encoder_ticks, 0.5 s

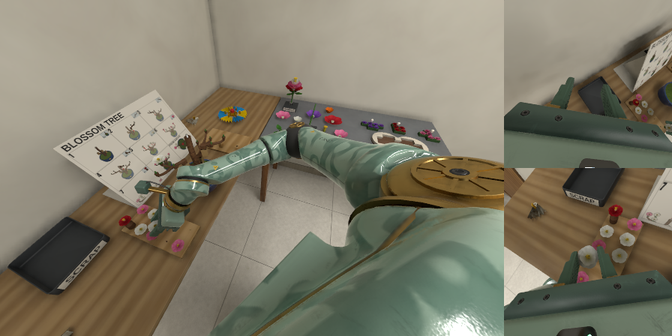R joints 72 30 -89 106 -138 49 1, 473 35 119, 26 64 -72, 93 -38 0, 33. L joints 68 69 -41 94 -123 73 -17, 614 429 341, 71 -19 -67, -26 -97 0, 50. Torso joints 298. Base. Head -40 48. Camera 142 -50 591, 51 -43 -75, -64 -77 0
2864,2389,1040,3257,474,2601,2062,33,2819,2834,1581,3115,645,2883,1858,50,298,0,0,2048,1592,2597

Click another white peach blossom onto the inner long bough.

3011,2487,1090,3319,663,2679,1974,32,2817,2835,1580,3116,645,2881,1859,50,299,0,0,2048,1592,2597
